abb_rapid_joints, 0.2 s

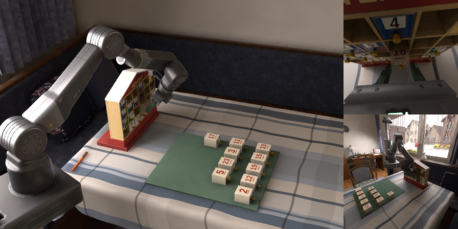R joints 0 68 45 33 82 -119, 695 73 126, -20 54 -81, 94 35 0, 53. Torso joints 499. Base. Camera -463 -1225 1134, 60 61 -52, 69 -72 -5
MoveAbsJ [-0.5,68.1,45.3,33.5,81.6,-119.3], vmax, fine, tool0;
g_MoveTo 52.5;
Set_torso [499.3];
Set_base [0.0,0.0,0.0];

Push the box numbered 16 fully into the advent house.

MoveAbsJ [-0.1,68.3,45.0,33.5,81.8,-119.1], vmax, fine, tool0;
Set_base [-0.1,0.0,0.0];
